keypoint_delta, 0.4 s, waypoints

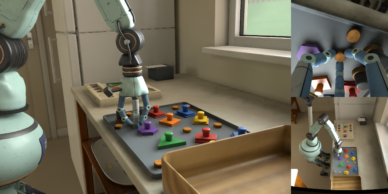R -46 303 830, 0 100 -1, -13 1 99, 22, tips 0 -18 147, 17 11 146, -16 10 146. Base. Camera 321, -1 26 97, 100 5 0

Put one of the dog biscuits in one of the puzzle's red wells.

R500483500497499517502499486t500502499i498498499m501499499 B500500500
